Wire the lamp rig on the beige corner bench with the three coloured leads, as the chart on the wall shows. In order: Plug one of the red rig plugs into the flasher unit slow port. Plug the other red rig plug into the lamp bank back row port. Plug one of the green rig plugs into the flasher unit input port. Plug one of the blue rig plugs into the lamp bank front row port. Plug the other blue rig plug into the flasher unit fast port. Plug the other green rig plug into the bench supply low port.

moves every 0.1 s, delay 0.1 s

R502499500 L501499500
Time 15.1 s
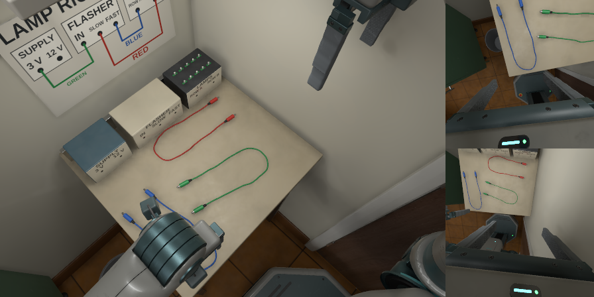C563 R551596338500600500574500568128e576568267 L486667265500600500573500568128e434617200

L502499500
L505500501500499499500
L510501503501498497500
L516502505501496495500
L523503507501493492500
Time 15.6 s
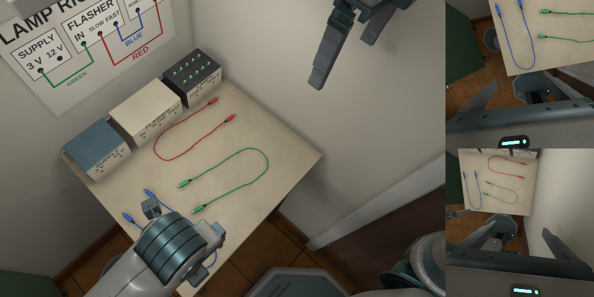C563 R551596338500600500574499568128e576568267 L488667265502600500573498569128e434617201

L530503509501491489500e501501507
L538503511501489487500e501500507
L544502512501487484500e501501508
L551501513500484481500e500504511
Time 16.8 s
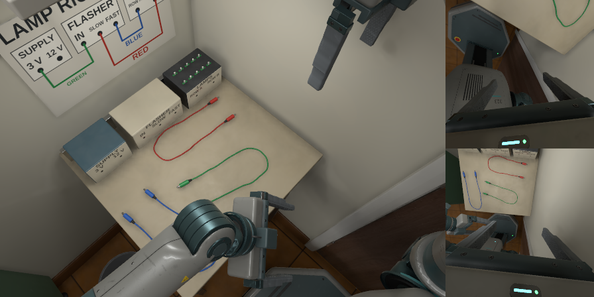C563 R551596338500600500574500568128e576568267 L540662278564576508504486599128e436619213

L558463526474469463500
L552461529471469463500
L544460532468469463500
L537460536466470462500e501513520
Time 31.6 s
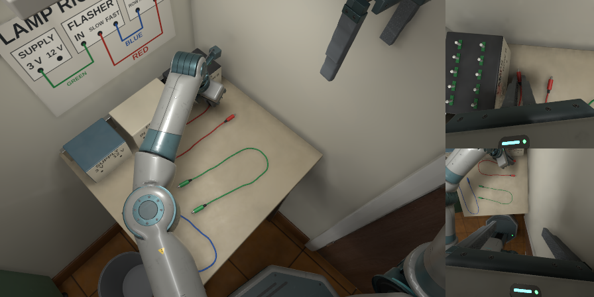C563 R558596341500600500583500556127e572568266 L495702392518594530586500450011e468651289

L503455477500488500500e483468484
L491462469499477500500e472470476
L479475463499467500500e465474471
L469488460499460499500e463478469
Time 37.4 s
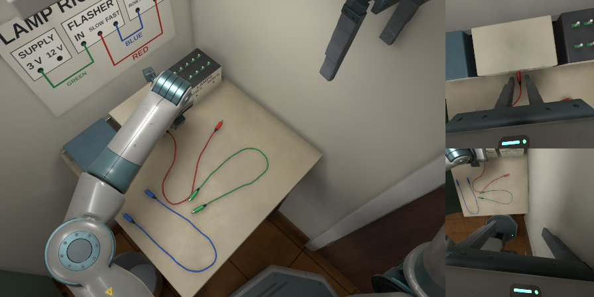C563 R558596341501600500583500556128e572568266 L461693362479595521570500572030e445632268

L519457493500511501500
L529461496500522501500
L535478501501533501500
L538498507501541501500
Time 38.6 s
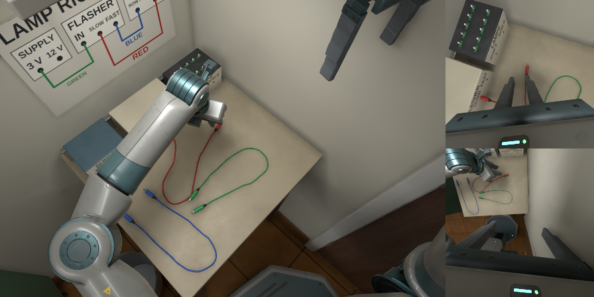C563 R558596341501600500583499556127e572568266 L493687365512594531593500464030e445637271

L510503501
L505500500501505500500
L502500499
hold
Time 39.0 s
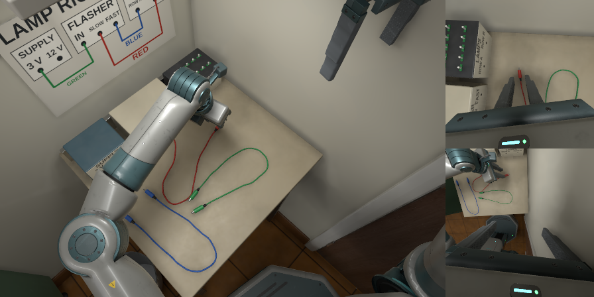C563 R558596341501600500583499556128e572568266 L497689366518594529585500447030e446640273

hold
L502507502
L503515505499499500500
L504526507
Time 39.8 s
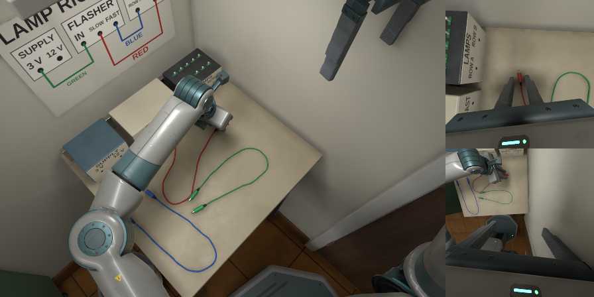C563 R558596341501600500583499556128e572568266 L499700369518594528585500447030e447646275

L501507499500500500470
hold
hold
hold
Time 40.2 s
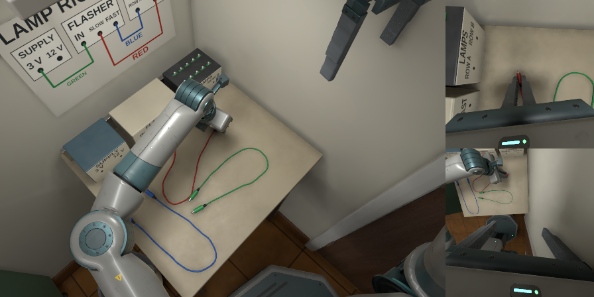C563 R558596341500600500583499556128e572568266 L499702369518594529585500447011e447648276

L502500499
L502491499e502494499
L502478500500499499500e505487501
L502462504499492497500e510479502
L503455508497483494500
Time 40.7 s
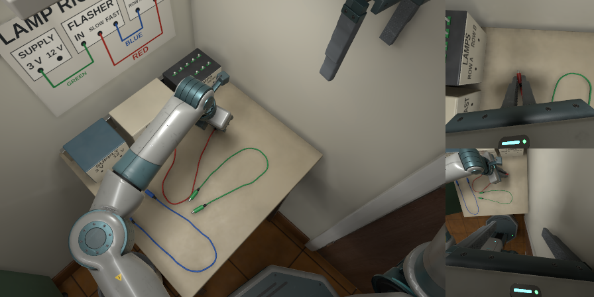C563 R558596341501600500583499556128e572568266 L499698369518594529585499448011e447646275

L505464515496472490500
L506479520496463487500
L507492523498458485500
L507496524499457484500e509499506
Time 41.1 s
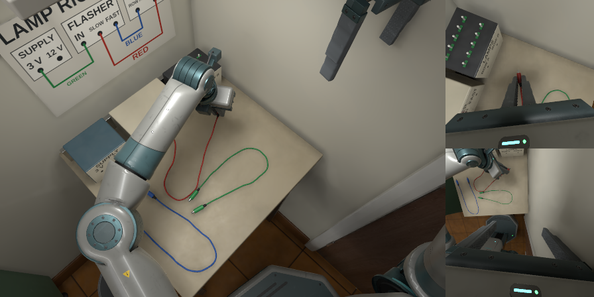C563 R558596341500600500583500556127e572568266 L501688375520593530597486479011e453640277

L506497525502457484500e506498504
L506496526504457484500e504497501
L505496526506456484500e503497501
L504497526508457485500e504497502
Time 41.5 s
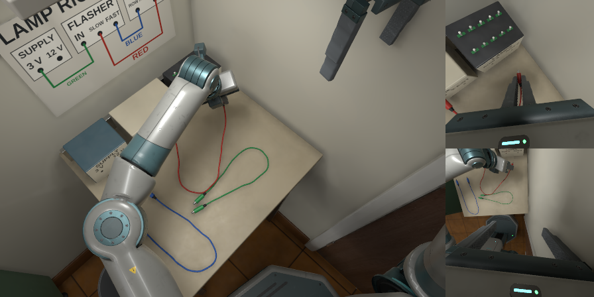C563 R558596341500600500583500556127e572568266 L503687383518589541591468528011e455639279

L502504528508461487500e507500504
L499512530508468490500e511506509
L497519528506479493500e511513511
L496521522e510516512
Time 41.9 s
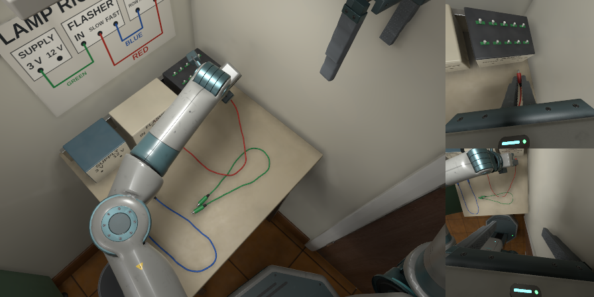C563 R558596341500600500583500556127e572568266 L503689393510583555565453560011e458639280

L496515513502496499500
hold
hold
hold
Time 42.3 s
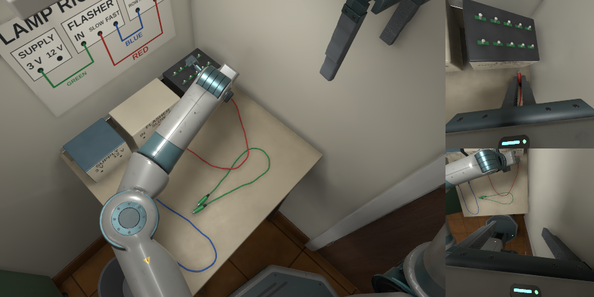C563 R558596341500600500583500556127e572568266 L502694398508582557560450562011e460642283

L499498502499501499500
L497497505498502498500
L497497506498502498500
L496497506
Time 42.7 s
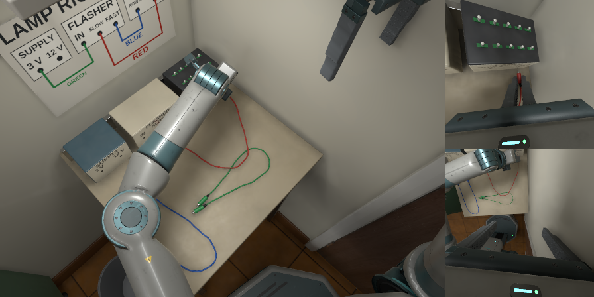C563 R558596341500600500583500556127e572568266 L502694399510582556560450562011e461643283

L495498505
L494499506
L493499507
L491499508
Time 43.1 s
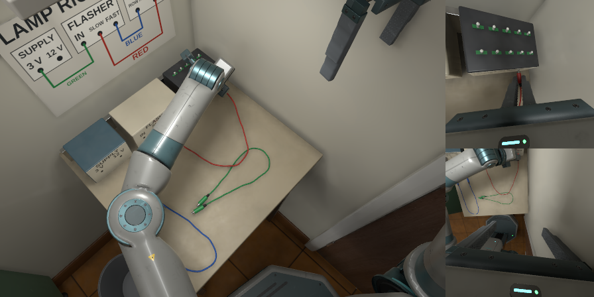C563 R558596341500600500583500556128e572568266 L500693401511583555561451562011e462644284

L490499509
L490499509
L492499508
L494499506
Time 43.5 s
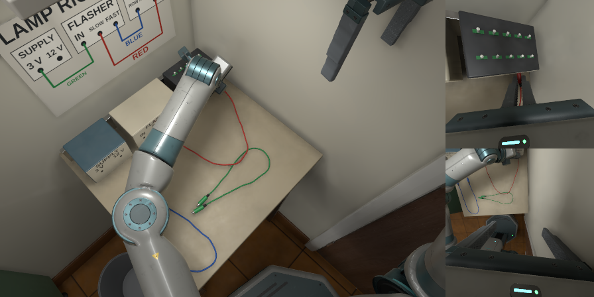C563 R559596340500600500583499556128e572568266 L499693402512583554561451563011e464646286

L496499504
L499499501
L501499499
hold
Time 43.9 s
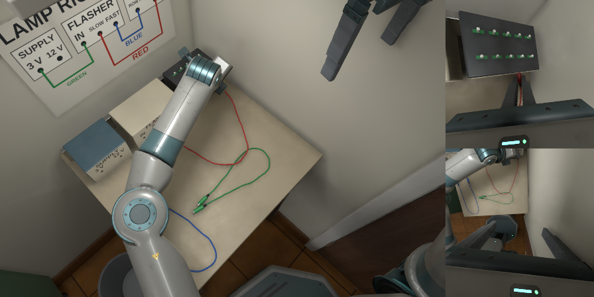C563 R559596340500600500583499556127e572568266 L499694402511583554561451562011e464646286

L501499499
L501499499
hold
hold
L501499499500500500519
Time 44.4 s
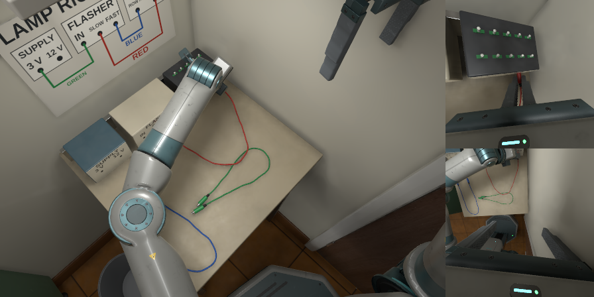C563 R558596341501600500583499556127e572568266 L499694402511583555561450562011e463645285

hold
hold
hold
L500494496
L498485490
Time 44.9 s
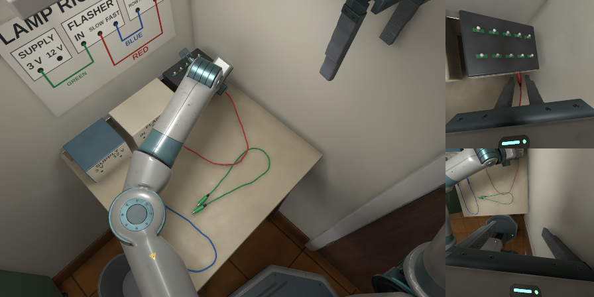C563 R558596341501600500583499556127e572568266 L499694402511583555561450562030e463645285

L496474479500499501500e487480487
L495465467499496501500e482470480
L494467451496489503500e482460475
L494477437493480505500
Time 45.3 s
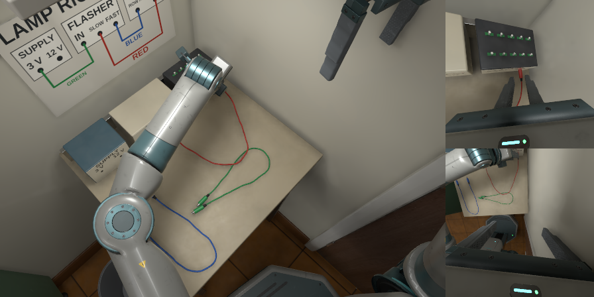C563 R558596341501600500583499556127e572568266 L497685395509583555559451564030e459639281

L495491425489471507500
L495502419487465508500
L495508415485462507500e512461486
L496510413484461506500e515467490
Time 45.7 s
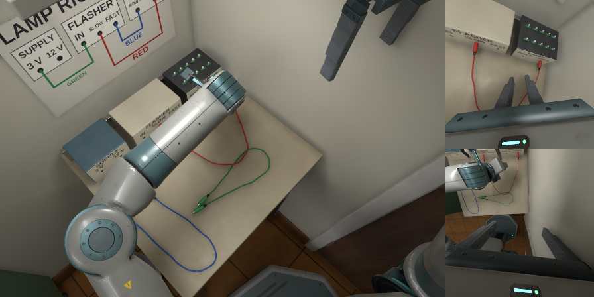C563 R558596341500600500583500556127e572568266 L495682370485588545538463585030e455624272

L497510412483461504500e514473492
L499510411482461502500e511480494
L500510412482461500500e506485494
L502509413482462499500
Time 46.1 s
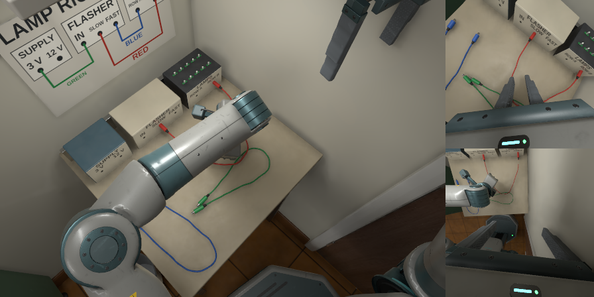C563 R558596341500600500583500556127e572568266 L493686341467593517497481598030e458614268

L503507422484466498500e497490490
L503505438487473498500e500487489
L503503458491481498500e502487490
Le503492495
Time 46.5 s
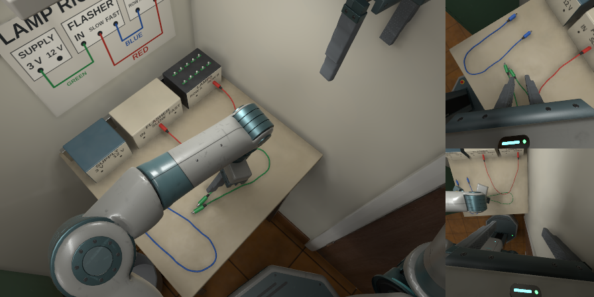C563 R558596341501600500583499556128e572568266 L493688317467594490461497592030e458609264

L502500491
hold
hold
hold
L499503499500494500486
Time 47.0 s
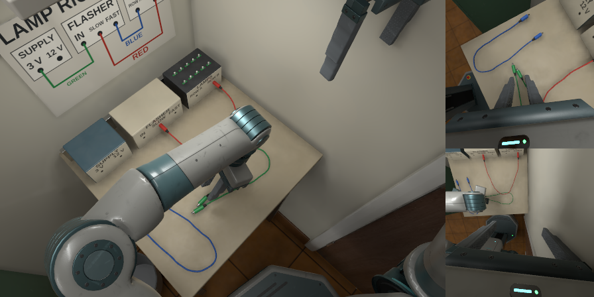C563 R558596341500600500583500556127e572568266 L493689313469594485455500590030e459606262

L497506498500488500500e503497500
L494510497500479500500e507494500
L492513497500474500500e516485498
L493518498500476500500e520484500
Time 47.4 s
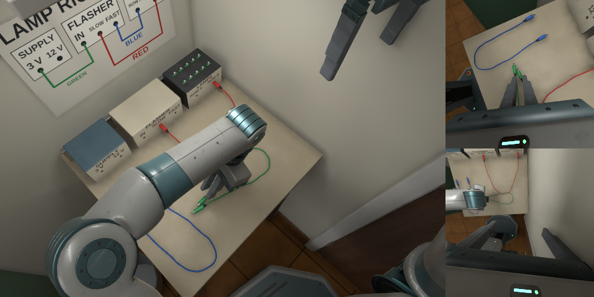C563 R558596341501600500583499556128e572568266 L492691313471594481445500584016e460605262

L495521498500483500500e521486502
L498516499e514492502
hold
L500501499501499500500
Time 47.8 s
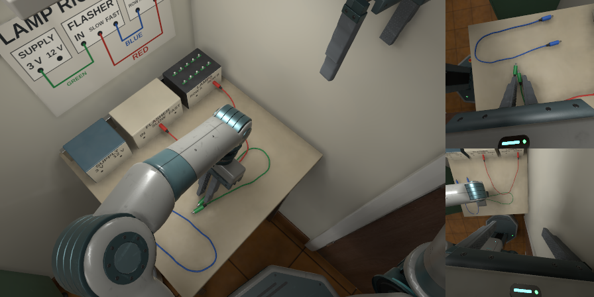C563 R558596341500600500583499556127e572568266 L490697312476594474428501569016e466601262

hold
hold
hold
L501504500
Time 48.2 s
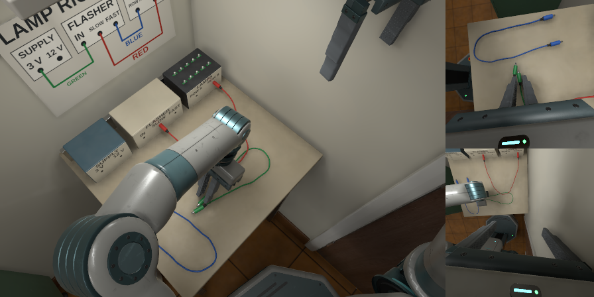C563 R558596341501600500583499556127e572568266 L490698312477594475427500568016e467600262

L501509500e502504505
L500513500e503504506
L500513500e504503506
L501509500
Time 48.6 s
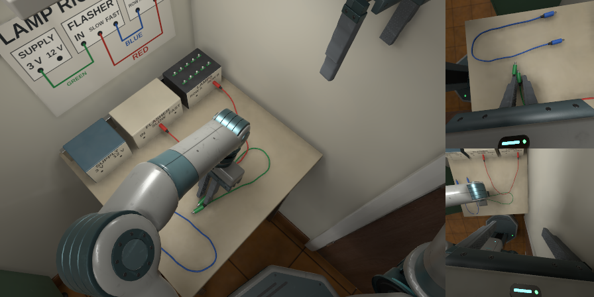C563 R558596341501600500583499556127e572568266 L490701312477594475427500568016e467601263

L501504499500500500484
hold
hold
hold
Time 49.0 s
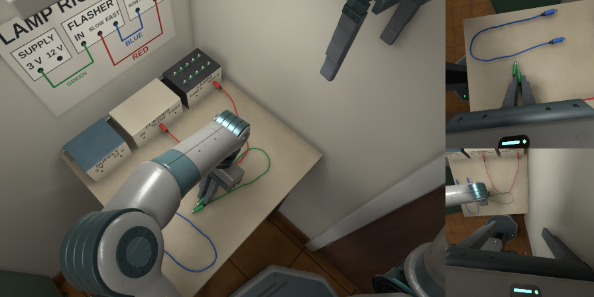C563 R558596341500600500583500556127e572568266 L490702312477594475427500568010e468601263

L500501499
L500492499
L499481500500501500500
L495464504500507500500
L489455509500515500500
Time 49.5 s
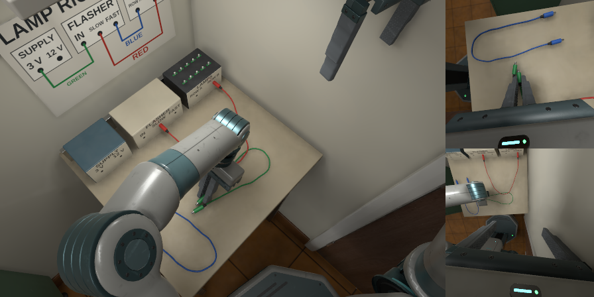C563 R558596341501600500583499556127e572568266 L490699312477594475428500569010e468600263

L480462517500526500500e494494489
L472477523500535500500e488502493
L467490527500541501500e483508496
L466496529500543501500e478511495
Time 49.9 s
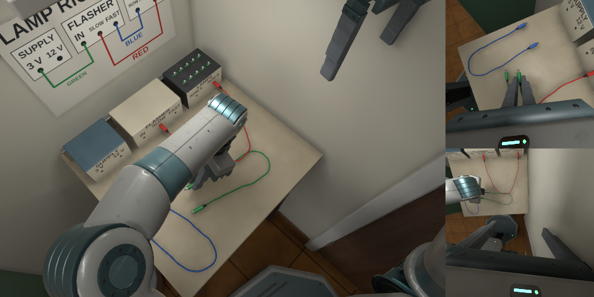C563 R558596341500600500583500556127e572568266 L483688319471594483452501588010e466597258

L467497529501544501500e474512493
L468497529501544500500e472514491
L468497529501544500500e470516489
L468497529500544500500e469518488
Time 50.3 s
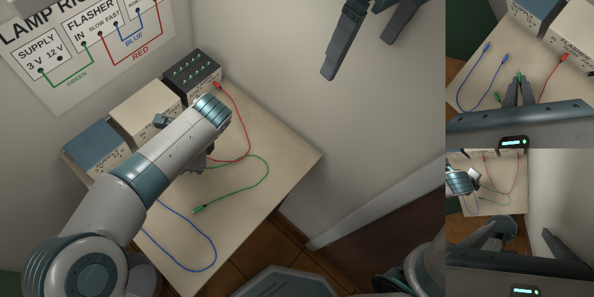C563 R558596341500600500583499556128e572568266 L472687329466594500502500600010e458601256

L469497529500544500500e468519488
L470498529500544500500
L470505528501539501500
L471514527501532501500
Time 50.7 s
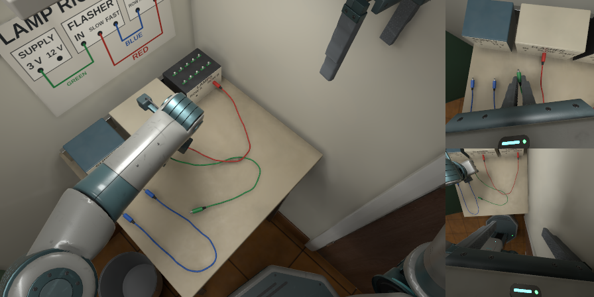C563 R558596341500600500583500556128e572568266 L461686339471594517551501586010e447607252

L477520523501520501500
L484521517
L491514509
hold
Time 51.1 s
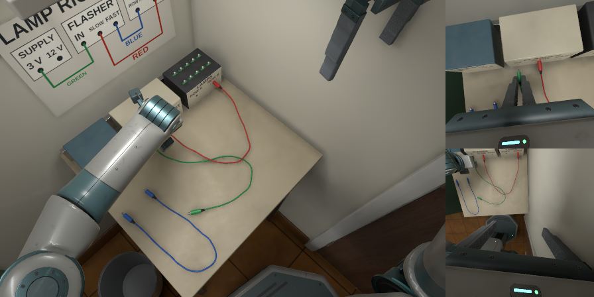C563 R558596341500600500583500556128e572568266 L453693347475594523570500572010e440616253

hold
L501499499500500500500
hold
hold
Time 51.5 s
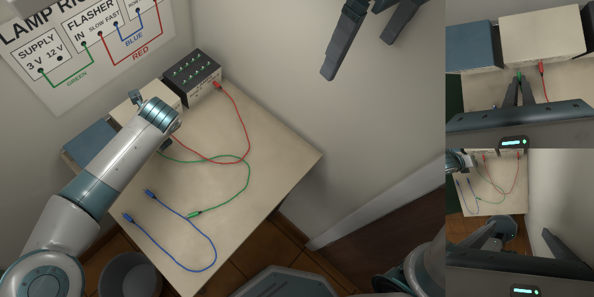C563 R558596341500600500583500556128e572568266 L453694348475594524570500572010e439617253

hold
L500498502
L499498503
L498498505
L497498505
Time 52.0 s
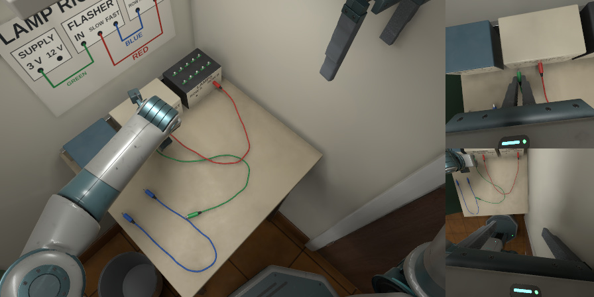C563 R558596341500600500583500556128e572568266 L453694348475594524570500572010e439617254

L495498505e502502504
L494498506e502502504
L493499507e502504505
L491499508e501505505
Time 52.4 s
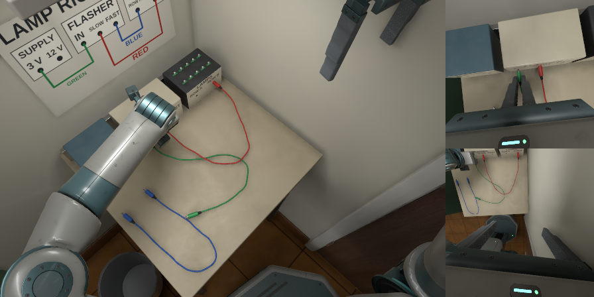C563 R558596341500600500583499556128e572568266 L451693350476594523570500572010e440618255

L490499509e501505505
L490499510
hold
hold
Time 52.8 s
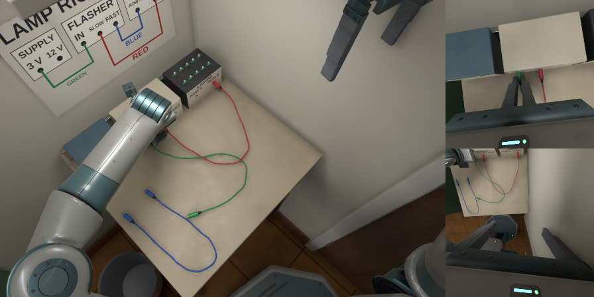C563 R559596340500600500583500556128e572568266 L450693351477595522570501572010e441619256

L496499504
L499499501
L500499500
L501499499502501501500
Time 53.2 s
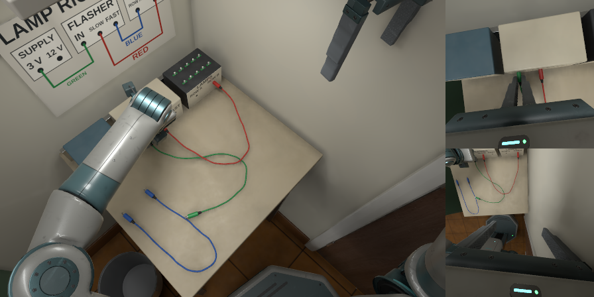C563 R559596340500600500583500556128e572568267 L450693351476595522570501572010e441619256

hold
hold
hold
L501499500500500500520
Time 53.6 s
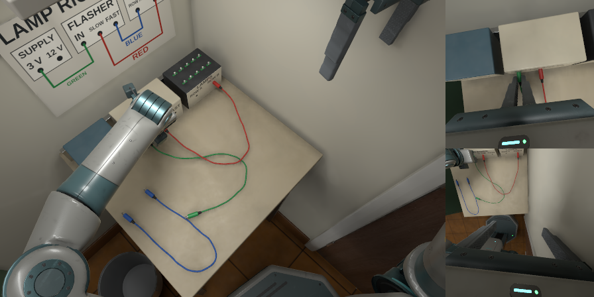C563 R558596341501600500583499556128e572568266 L450693351476594523570500571010e440619255

hold
hold
hold
L503493498
L505483496
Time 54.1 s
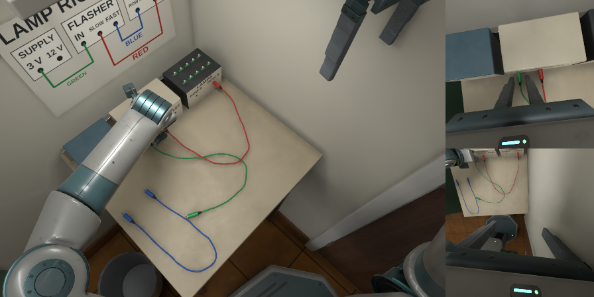C563 R558596341500600500583500556128e572568266 L450694351476594523570500571030e440619255

L508471488
L512461477500499500500e503476482
L514466461500496500500
L514483444500494500500
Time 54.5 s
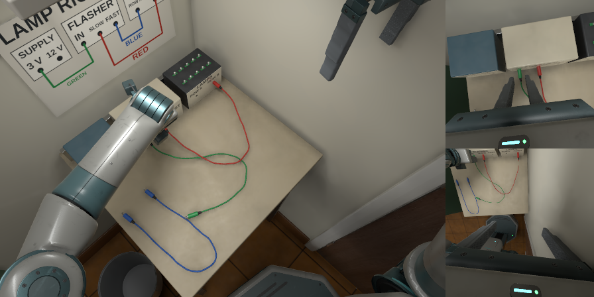C563 R558596341500600500583500556128e572568266 L452686348476594523570500571030e440614252

L512504432500492500500
L509518427500491500500e481490455
L507521434500492500500e484493461
L506518447499493500500
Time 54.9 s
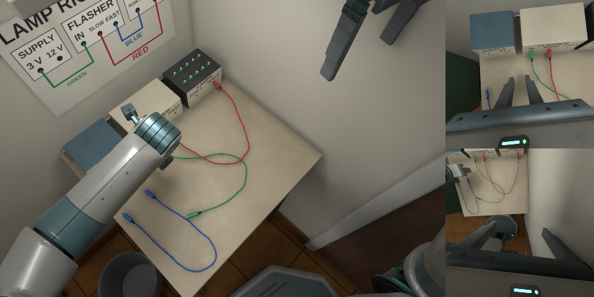C563 R558596341501600500583500556128e572568266 L455684328474594523564499577030e435607237

L505512464
L503506481
hold
hold
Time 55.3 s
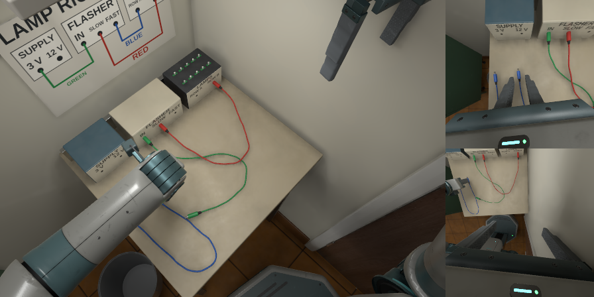C563 R558596341500600500583500556128e572568266 L456689313472594521559500580030e432606229

L501500499
hold
L501501500
L498507502
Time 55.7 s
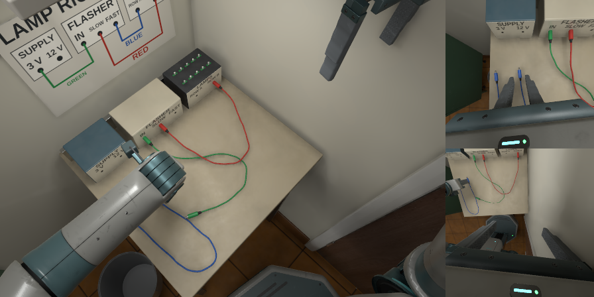C563 R558596341501600500583499556128e572568266 L456689313472594520559500581030e432606229

L496515504
L494525505500501500500
L493530505
L495529503
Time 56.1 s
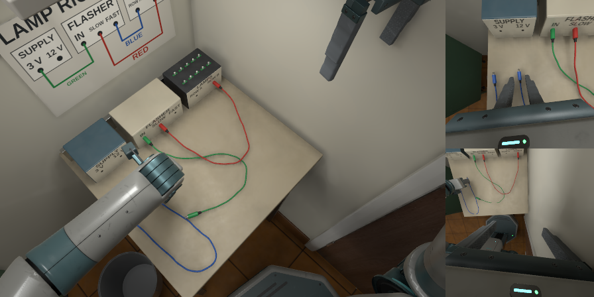C563 R558596341500600500583500556128e572568266 L455695314473594520560500580030e431609230

L498524502e496511507
L500514500500501500500
L501506500500501500470
hold
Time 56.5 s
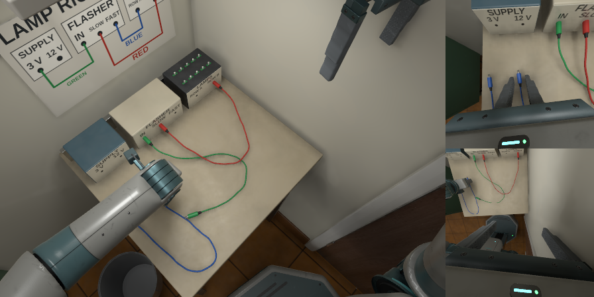C563 R558596341500600500583500556128e572568266 L454702315473594520560500580030e429613233

hold
hold
L500501500
L501491500
L502478502
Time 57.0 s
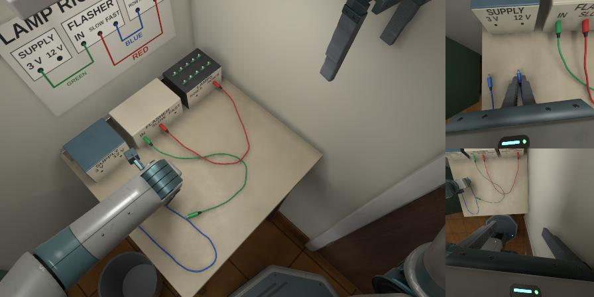C563 R558596341500600500583500556128e572568267 L454702315473594520560500580011e429613233

L508462513502500499500
L516455526505501497500
L527464546507502495500e517492522
L536479562510503493500e519500536
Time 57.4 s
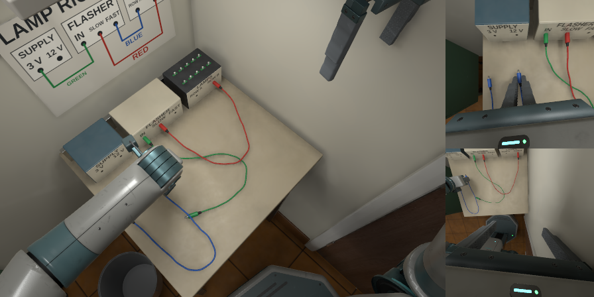C563 R558596340500600500583499556128e572568267 L457691320475594523561497579011e431610233

L542492572511504492500e521508545
L544496576512504492500e520515547
L544497576512505491500e520518547
L544496576513504491500e521521547
